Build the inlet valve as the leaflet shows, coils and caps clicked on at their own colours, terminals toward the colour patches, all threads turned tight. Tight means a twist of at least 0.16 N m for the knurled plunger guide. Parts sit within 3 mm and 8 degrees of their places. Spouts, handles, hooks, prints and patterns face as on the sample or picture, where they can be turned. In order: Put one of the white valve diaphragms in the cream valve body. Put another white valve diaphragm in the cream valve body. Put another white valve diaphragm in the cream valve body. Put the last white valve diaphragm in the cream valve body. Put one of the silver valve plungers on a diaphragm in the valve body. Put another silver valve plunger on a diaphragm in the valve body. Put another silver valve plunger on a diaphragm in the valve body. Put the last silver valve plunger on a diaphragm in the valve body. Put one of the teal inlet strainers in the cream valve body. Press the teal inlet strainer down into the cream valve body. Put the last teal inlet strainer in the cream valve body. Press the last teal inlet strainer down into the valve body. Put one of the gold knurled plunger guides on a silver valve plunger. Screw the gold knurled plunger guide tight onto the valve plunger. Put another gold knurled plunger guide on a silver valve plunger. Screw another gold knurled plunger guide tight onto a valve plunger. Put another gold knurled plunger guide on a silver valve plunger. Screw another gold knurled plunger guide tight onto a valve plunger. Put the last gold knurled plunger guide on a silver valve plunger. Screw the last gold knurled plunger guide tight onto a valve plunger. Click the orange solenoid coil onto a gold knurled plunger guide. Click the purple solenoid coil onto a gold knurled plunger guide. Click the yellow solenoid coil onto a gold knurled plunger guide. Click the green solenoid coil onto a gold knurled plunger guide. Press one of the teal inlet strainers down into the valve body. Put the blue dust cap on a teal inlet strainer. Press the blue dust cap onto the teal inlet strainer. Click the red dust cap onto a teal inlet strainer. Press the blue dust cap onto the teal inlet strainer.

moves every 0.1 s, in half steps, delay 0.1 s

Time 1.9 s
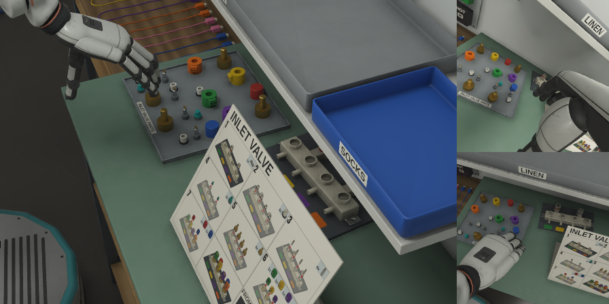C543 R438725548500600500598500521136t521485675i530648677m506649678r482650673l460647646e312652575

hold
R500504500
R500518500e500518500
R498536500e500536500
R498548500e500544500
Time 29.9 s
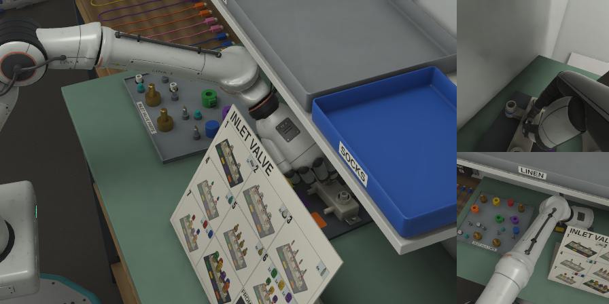C543 R549766523538591518549496413002t521550676i523582678m510564589r486560580l469559572e407682518

R500502500500496500500t500499500i500501500
Ri500501500
R498498498500498500500t500498500i500502500
R498496498500496500500t500497500i500502500
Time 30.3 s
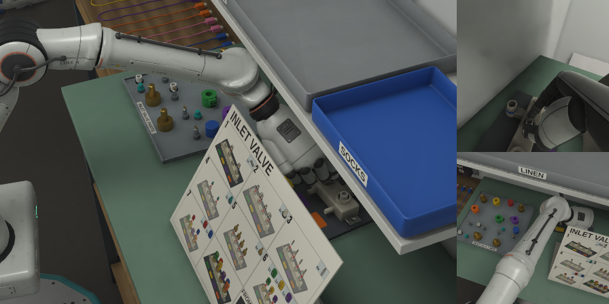C543 R549766523538591518551496414004t521549676i522583678m510564589r486560580l469559572e407682518

R492488504t500494500i499507500m500499502r500499502l500499502
R483478513502498500500t500488500i499512500m500500503r500498506
R463476528502496498500t500489501i499512500m499498509r500499505l501497507
R446478543502492498500m499499506r500498509l501498505
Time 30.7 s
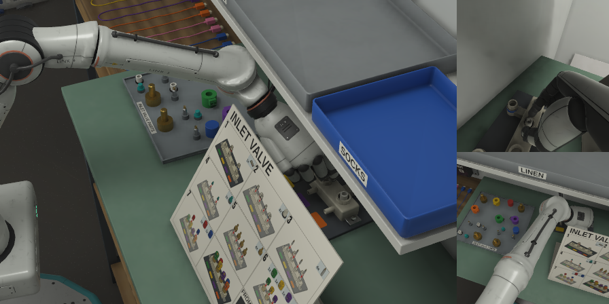C543 R546763525538590520553497415018t521539676i522594678m510564592r486559584l469558574e402679517

R429482561502488498500m499499509
R419486570502486498500m500500508r500499506l500500502
R414492578502484498500m500500507l500500502
R414496582502482500500l500500502
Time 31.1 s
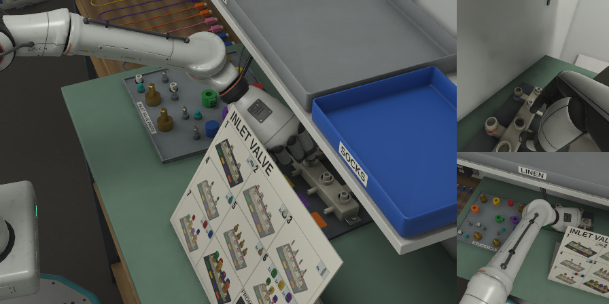C543 R531760539538589524560496420025t521534677i522599678m509562603r486557592l469556580e387672517

R420500582502482502500l501500502
R424502584502478502500r500500501l501500502
R426504586500476502500l500500502
R428504584500476502500l500500502
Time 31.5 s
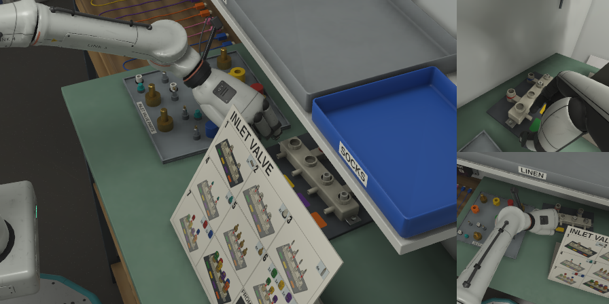C543 R515760556535589529569496428025t521534677i522599678m509562605r486557594l470556582e379670517

R430506585500474504500
R430506585500474504500l501499501
R428506586498474504500
R428506581498474504500
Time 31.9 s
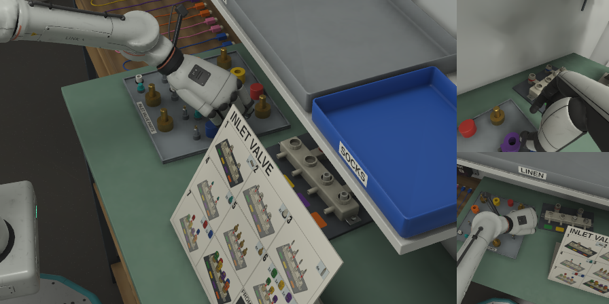C543 R499762575529590534581496442025t521534677i522599678m509562605r486557594l470556584e372668516

R422506584500474504500
R418506580500476502500
R411502576500480502500
R411502570500484502500
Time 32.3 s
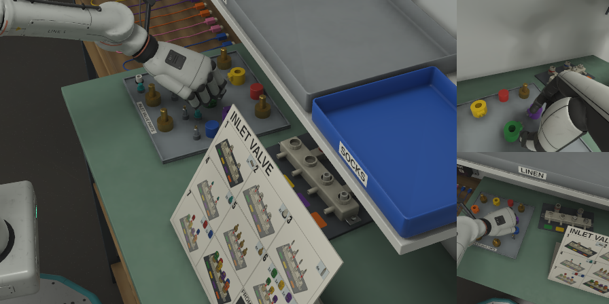C543 R482763593522590537590496457025t521534677i522599678m509562605r486557594l470555584e367668515

R423504560500486502500
R434508551500488504500
R456510534502492504500
R473512523
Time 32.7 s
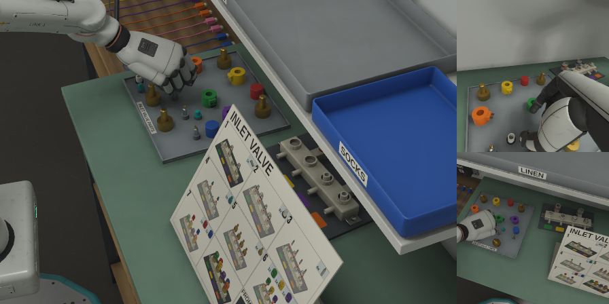C543 R465764607518591538594496466025t521534677i522599678m509562605r486557594l470555584e364667514

R490508510
R498502502
R500498498500498500500
hold
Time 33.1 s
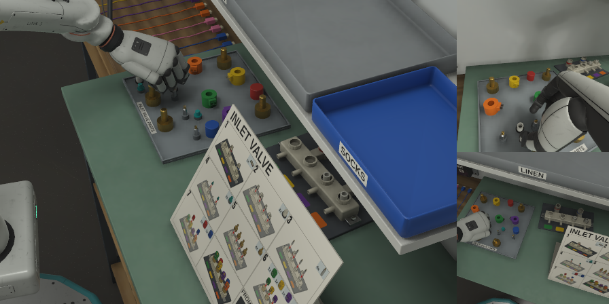C543 R461766610516591539594497467025t521534677i522599678m509562605r486557594l470555584e364668515

hold
R502510504t500504500i500497500
R504524510t500506500i500491500
R507532514t500506500i500493500
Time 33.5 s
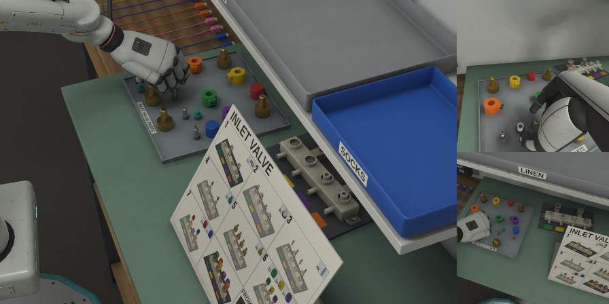C543 R462767611516591539595497468023t521535677i522598678m509562605r486557594l470555584e365668516

R505532516t500506500i500494500
R503524514t500501499i500498499
R502516508t500505499i500494499m500500499r500500498l500501499
R502508502t500502500i500498500m500500501r499500500l500501500
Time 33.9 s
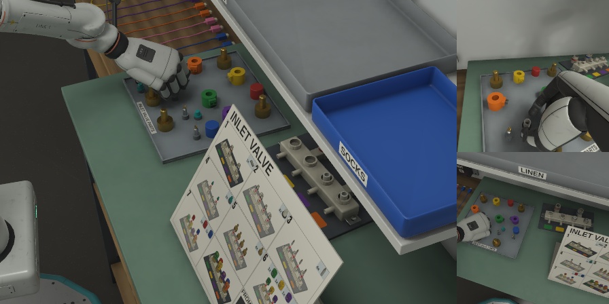C543 R463774614516591539595497468012t521542676i522590678m509562605r486557594l470555584e369669522

Rt500502500i500499500m500499500r500500499
R500496498t501506499i501495499m500500497r500501497l500500498
Rt500500501i499500500m500500501r500500501l500499501
Rt499498501i499502501m500500502r500500502
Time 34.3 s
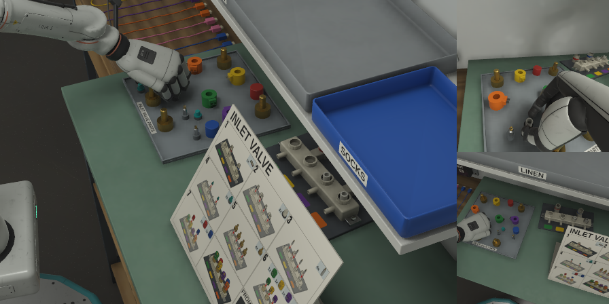C543 R463775615516591539595497468006t522546676i522586677m509562604r486557592l470556584e369669522

Rr500500502
Ri500501500
Rt500507500i501494500
hold
R500498498500502500500t500507499i500494500
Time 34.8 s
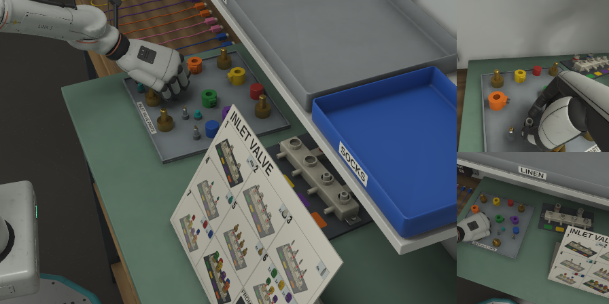C543 R463775615516591539595497468007t521546677i522587678m509562606r486557594l469555585e369669522

R498498498500504500500t500502499i500498499
Rt501505498i501494498m500500498r500500499l501501499
R500498498500502500500t501509497i502491497m500500495r500500496l501501496
Rt501511497i502490497r500500496
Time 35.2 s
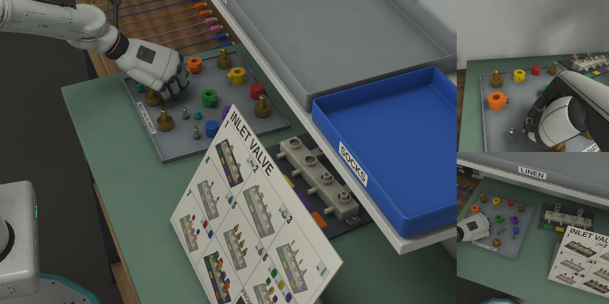C543 R463775615517591538594497467001t521550677i522583678m509562606r486557594l470555585e369669523

R500494498m500500495r500500496l501501496
R502486496502502500500m500500495r500500496l501501496
R506474494r500500496
R519466483500502500500m500500496r500501496l500501497
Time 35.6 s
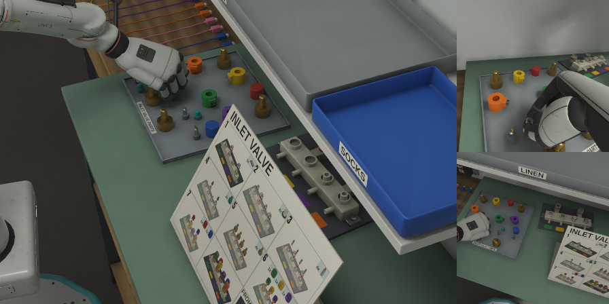C543 R463774615517591538594497465000t521551676i523583678m509562599r486557588l470557579e369669522

R537462472500504500500m500500496r500501496l500501497
R556464455502506500500
R571466441502508500500m500500496r499501496l500501497
R581468428502512498500
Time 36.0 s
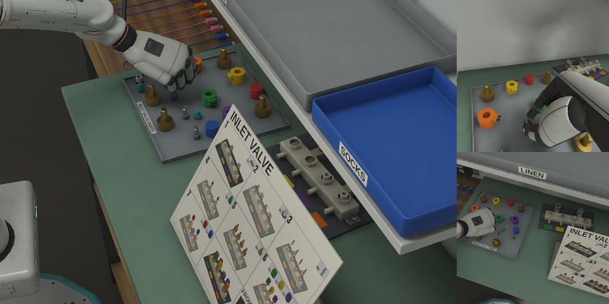C543 R471766609518590539593497463000t521551677i523583678m509562594r486558583l470558575e368668519

R584472422502514498500m500501497r499502498l500501498
R580478414502514498500
R576484408502516498500m500502498r500502499l500500499
R570488405502518496500
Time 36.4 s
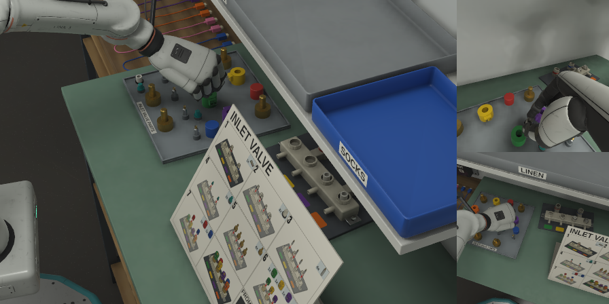C543 R489761592522590538589498455001t521551677i523583678m509563590r486559580l469559573e370668517

R565492403500520498500
R566494405500520498500
R570498405498518498500
R574504408496516498500
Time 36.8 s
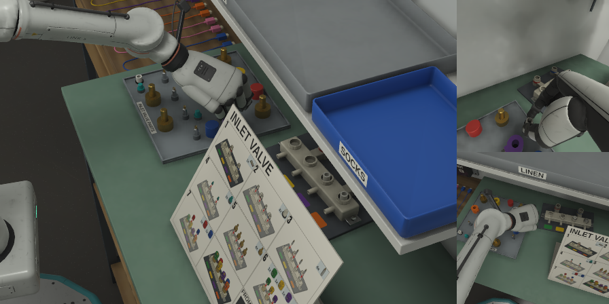C543 R505759572527589536582498443001t521551677i523583678m509565589r486560580l469559572e373669516

R580506412496514500500
R584508416498510500500
R586508422498508500500
R583508430496508498500
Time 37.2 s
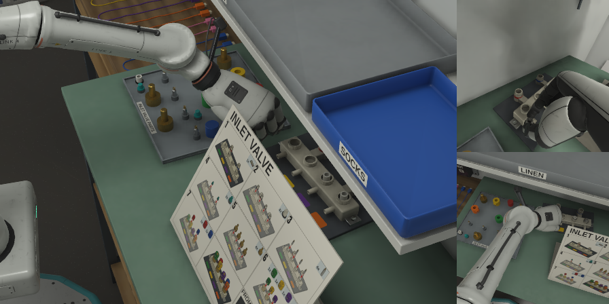C543 R522760552529590533577498436001t521551677i523583678m509565589r486560580l469559572e383671516

R573508440496508498500
R558508455
R539506470
R523504483498502498500
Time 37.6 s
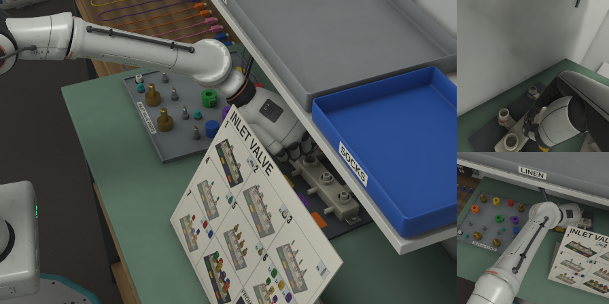C543 R539762539529591530575498433001t521551677i523583678m509565589r486560580l469559572e396676516

hold
R500500500
hold
hold
